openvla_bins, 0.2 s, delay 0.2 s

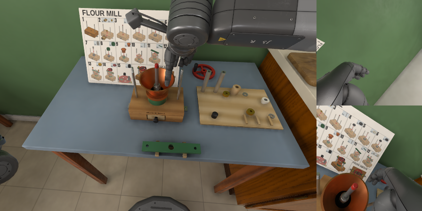R 37 -105 463, -11 61 78, 22 -75 62, 80, tips 15 -1 124, 23 94 125, 6 95 125, -10 40 66, -21 39 59. L -422 -54 260, -1 -62 -79, 20 77 -61, 96, tips 15 11 123, 21 -104 125, 4 -105 125, -12 -105 122, -28 -103 103. Base. Head 4 45. Camera 1291, -1 -62 -79

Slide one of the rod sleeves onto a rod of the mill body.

160 117 142 128 127 118 111 128 134 128 128 122 128 128 121 128 128 128 128 128 128 128 128 128 128 128 128 128 255 128 128 128 128 128 128 128 128 128 128 128 128 128 128 128 128 128 128 128 128
